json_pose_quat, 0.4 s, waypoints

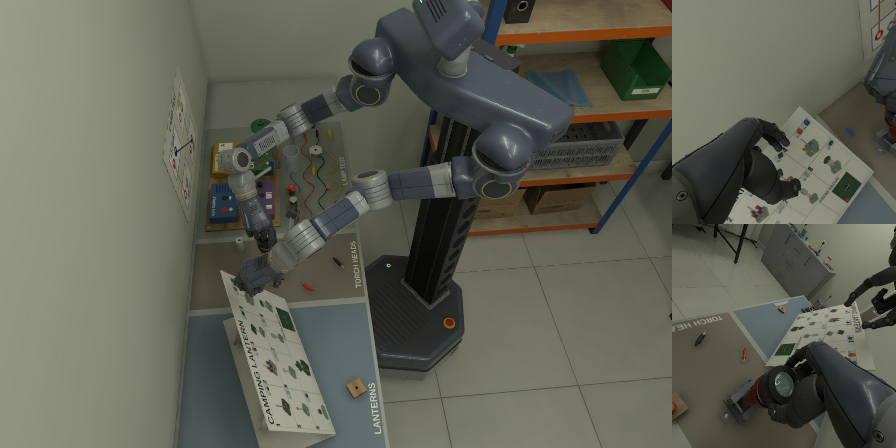R 488 -191 192, -1 0 -100, 22 98 0, 33, tips 14 14 124, 16 81 125, 7 43 65, -10 41 58, -21 41 53. L 615 -7 298, 0 0 -100, -79 61 0, 50, tips 15 -14 124, 24 -79 125, 6 -80 126, -10 -40 66, -21 -39 59. Base. Camera 871 578 1379, -38 -45 -81, -77 64 0
{"right": {"position": [0.488, -0.191, 0.192], "rotation": [0.005, -0.109, -0.994, 0.001], "gripper": 0.033, "thumb": [0.014, 0.014, 0.124], "index": [0.016, 0.081, 0.125], "middle": [0.007, 0.043, 0.065], "ring": [-0.010, 0.041, 0.058], "little": [-0.021, 0.041, 0.053]}, "left": {"position": [0.615, -0.007, 0.298], "rotation": [0.000, 0.439, -0.899, -0.001], "gripper": 0.050, "thumb": [0.015, -0.014, 0.124], "index": [0.024, -0.079, 0.125], "middle": [0.006, -0.080, 0.126], "ring": [-0.010, -0.040, 0.066], "little": [-0.021, -0.039, 0.059]}, "base": [0.000, 0.000, 0.000]}

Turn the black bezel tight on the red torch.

{"right": {"position": [0.487, -0.189, 0.192], "rotation": [0.004, -0.519, -0.855, 0.001], "gripper": 0.019, "thumb": [0.018, 0.032, 0.121], "index": [0.017, 0.063, 0.123], "middle": [0.007, 0.044, 0.063], "ring": [-0.010, 0.041, 0.057], "little": [-0.021, 0.041, 0.052]}, "left": {"position": [0.614, -0.006, 0.298], "rotation": [-0.002, 0.439, -0.899, 0.004], "middle": [0.006, -0.080, 0.125], "little": [-0.021, -0.040, 0.059]}}
